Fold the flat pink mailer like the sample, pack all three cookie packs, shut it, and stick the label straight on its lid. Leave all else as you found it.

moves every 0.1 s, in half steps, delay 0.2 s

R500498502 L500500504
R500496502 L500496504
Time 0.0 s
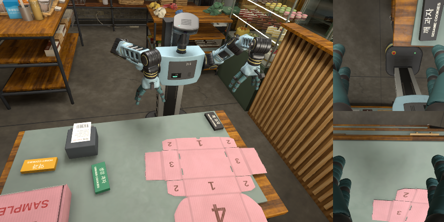C541 R493655442500600500597500526112t519434631i519566631m481566631r481434631e449620502 L611639460500600500403500474112t519566631i519434631m481434631r481566631e613614531

R500490502e502492498 L500490502e498494496
R502480504e502482498 L500480502e498484496
R502468504e502468498 L502470502e500470498
R502458504e502460498 L502460504e500460498
R500448502e504452498 L502450504e498454496
R500440502e506446498 L500440504e494454492
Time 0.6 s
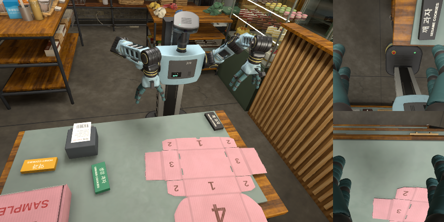C541 R493652442500600500597500526112t519434631i519566631m481566631r481434631e449617502 L611636460500600500403500474112t519566631i519434631m481434631r481566631e612612531

R500436502e506444498 L500436502e493454490
R500438502e506444498 L500438502e494452492
R502440502e504446496 L500440502e494450492
R502442502e504446498 L502444504e496448496
R502446502e502448498 L502448504e500448498
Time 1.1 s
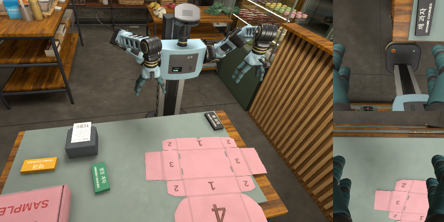C541 R493640442500600500597500526112t519434631i519566631m481566631r481434631e450606502 L611624460500600500403500474112t519566631i519434631m481434631r481566631e612602530

R500446502e502448498 L502448504e500450498
R500446504e502448498 L500446504e498452496
R500446504e502448498 L500446502e498452496
R500444502e502446498 L500446502e498450496
R500444502e504446498 L502444504e498448496
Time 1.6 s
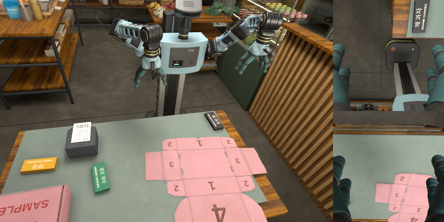C541 R493628442500600500597500526112t519434631i519566631m481566631r481434631e450595502 L611612460500600500403500474112t519566631i519434631m481434631r481566631e611590530

R502446502e504446498 L502446504e498450496
R502448504e502448498 L502448504e500450498
R502446504e502448498 L500448504e500450496
R500448502e502448496 L500450504e500448498
R500446502e502448496 L500448504e498450496
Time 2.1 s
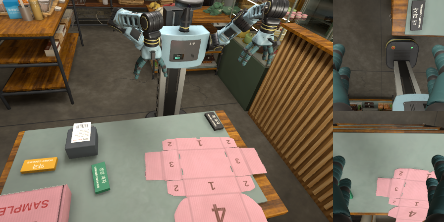C541 R493617442500600500597500526112t519434631i519566631m481566631r481434631e450583502 L611601460500600500403500474112t519566631i519434631m481434631r481566631e611579530

R500446502e502448496 L500448504e498450496
R502446504e502448498 L500446502e498450496
R502444504e502446498 L502446504e498450496
R500448504e502448498 L502448504e500450496
R500446502e504448498 L502446504e498452496
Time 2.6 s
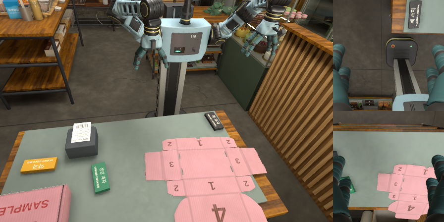C541 R493605442500600500597500526112t519434631i519566631m481566631r481434631e450572502 L611590460500600500403500474112t519566631i519434631m481434631r481566631e611567530

R500448502e502448498 L500448504e500450496
R502444502e504446496 L500446504e498450496
R502446504e502448496 L500448504e500450496
R502452504e500450498 L502452504e502448500
R500462504e498452498 L502462504e506448502
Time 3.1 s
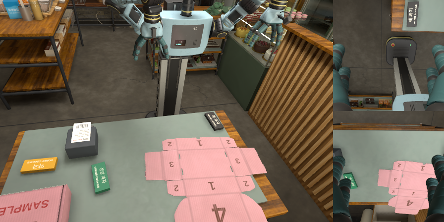C541 R493594442500600500597500526112t519434631i519566631m481566631r481434631e450561502 L611579460500600500403500474112t519566631i519434631m481434631r481566631e612556530

R500472502e500464498 L502472504e506462502
R500482502 L500484504e502480498
hold
hold
hold
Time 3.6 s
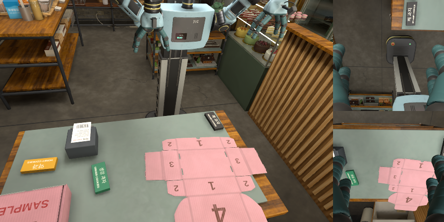C541 R493587442500600500597500526112t519434631i519566631m481566631r481434631e449552502 L611571460500600500403500474112t519566631i519434631m481434631r481566631e613546531

hold
hold
B504497500
B513490499
B524481498
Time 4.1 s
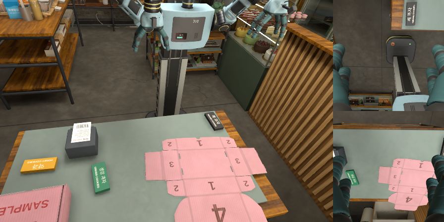C541 R493586442500600500597500526112t519434631i519566631m481566631r481434631e449551502 L611571460500600500403500474112t519566631i519434631m481434631r481566631e613546531

B534473497
B542467496
B547464496
B549462496
R502496508 B547464496
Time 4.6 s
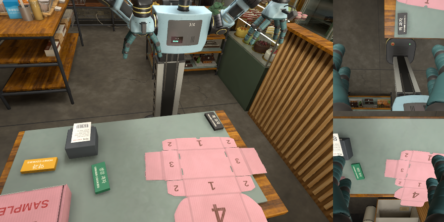C541 R484586423500600500597500525112t519434631i519566631m481566631r481434631e442552487 L602571441500600500403500475112t519566631i519434631m481434631r481566631e605546514

B542467496
B534473497
B525481498
B513490499
hold
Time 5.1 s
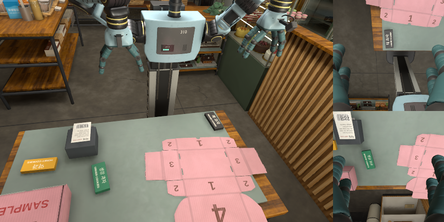C541 R470587398500600500597500523112t519434631i519566631m481566631r481434631e429551461 L589571413500600501403500477112t519566631i519434631m481434631r481566631e593546487

hold
hold
hold
hold
hold
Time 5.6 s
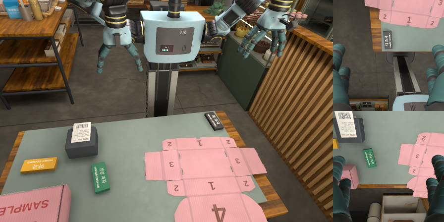C541 R470586398500600500597500523112t519434631i519566631m481566631r481434631e427551458 L589570413500600500403500477112t519566631i519434631m481434631r481566631e591546483

hold
hold
hold
hold
hold
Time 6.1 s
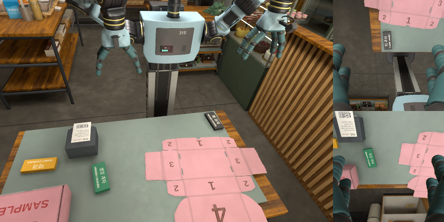C541 R469586396500600500597500523112t519434631i519566631m481566631r481434631e427551457 L588571412500600500403500477112t519566631i519434631m481434631r481566631e591546483

hold
R516512509500488500500t500506500i500494500m500494500r500506500e496510492
R531526520500472500500t500512500i500488500m500488500r500512500e493518486
R554546533500452500500t500512500e495522482
R572560540500438500500t500511500i500489500m500489500r500511500
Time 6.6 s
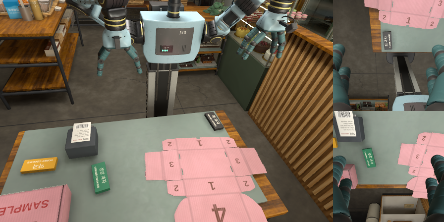C541 R471587397500600500596500526109t519438631i519563631m481563631r481437631e427552457 L588571412500600500403500477112t519566631i519434631m481434631r481566631e591546482

R582570543500428500500t500509500i500490500m500490500r500510500
R588572545500424498500t500508500i500488501m500488501r500512501
R588574547500424498500t500503500i500497500m500497500r500503500
R588574547500424498500t500506500i500492500m500492500r500508500
R588576547500424498500t500518499i500473497m500473497r500527497
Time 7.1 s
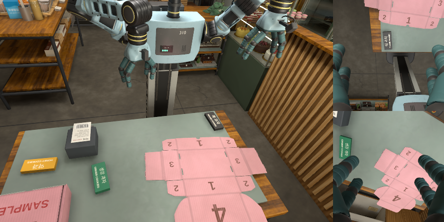C541 R486601404499600500574501568076t519454631i519546632m481546632r481454632e427556453 L588571412500600500403500477112t519566631i519434631m481434631r481566631e591546482

R588576547500422498500t500506500i500492500m500492500r500508500
R588576547500422498500t500494499i500507499m500507499r500493499e548512467
R588574547500422498500t500488500e556512467
R588574547500424498500
R589574549500424498500
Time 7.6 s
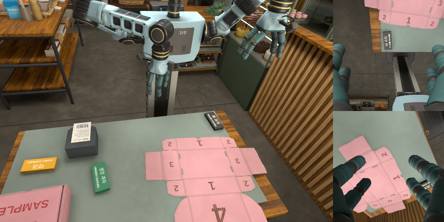C541 R504617414499600500526501597063t519459631i519538632m481538632r481462632e434559447 L588571412500600500403500477112t519566631i519434631m481434631r481566631e591546482

R591572549500422498500
R591570549500422498500
R593570549500422498500
R593570549500424498500
R593570549500424498500
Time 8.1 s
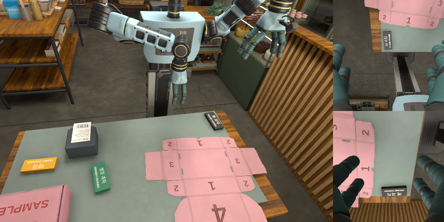C541 R523633423500600500470500595076t519454631i519546631m481546631r481454631e448563440 L588571412500600500403500477112t519566631i519434631m481434631r481566631e591546482

R593570549500424498500
R593570549500422498500
R593570549500422498500e600544500
R591570549500422498500e600548506
R591570549498424498500
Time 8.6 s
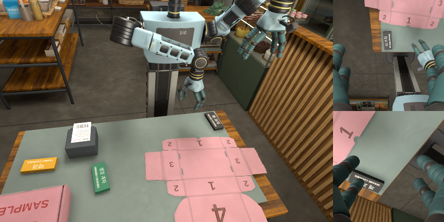C541 R543648433499600500423499564076t519454631i519546631m481546631r481454631e468571435 L588571412500600500403500477112t519566631i519434631m481434631r481566631e591546482

R589572549498426498500
R588574547498428496500
R584576545498432494500
R580576543496434492500
R574576540496438492500
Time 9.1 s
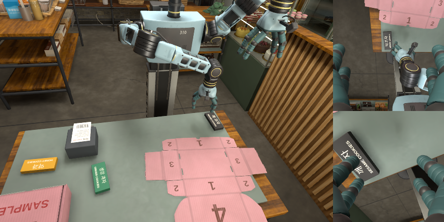C541 R563663443500600500401499515076t519454631i519546631m481546631r481454631e489582438 L589571412500600500403500477112t519566631i519434631m481434631r481566631e591546483

R568572538497444490500
R554558529496456492500e544556533
R539542520496468494500e527552524
R521522511e511536513
R508510504498492496500
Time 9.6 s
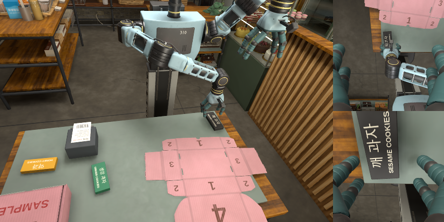C541 R578678451504600500404504474076t519454631i519546631m481546631r481454631e503596445 L589571412500600500403500477112t519566631i519434631m481434631r481566631e591546483

R500502502
hold
hold
hold
hold
hold
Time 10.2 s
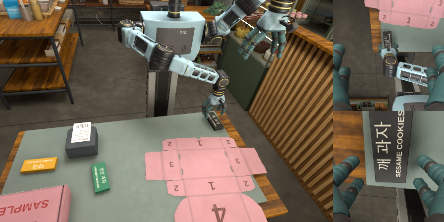C541 R580680452506600499405506469076t519454631i519546631m481546631r481454631e504600446 L589571412500600500403500477112t519566631i519434631m481434631r481566631e591546482

R496498502
hold
R496498502
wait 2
R496506502t500505500i500495500m500495500r500505500
R496516502
R494528504t500505500i500495500m500495500r500505500e502528502
R494536504t500505500i500495500m500495500r500505500e502536504
R494530504t500505500i500495500m500495500r500505500e498534502
